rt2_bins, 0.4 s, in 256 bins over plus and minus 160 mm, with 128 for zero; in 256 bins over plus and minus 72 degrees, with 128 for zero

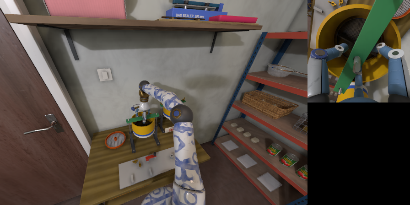R 608 9 1106, -8 11 -99, 99 -7 -9, 54, tips 0 -35 146, 30 17 147, -31 18 147. Base. Camera 25 123 1622, 80 -27 -53, -32 -95 0

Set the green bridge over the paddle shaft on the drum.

0 128 128 173 128 128 128 158 128 128 128 128 128 128 128 128 128 128 128 128
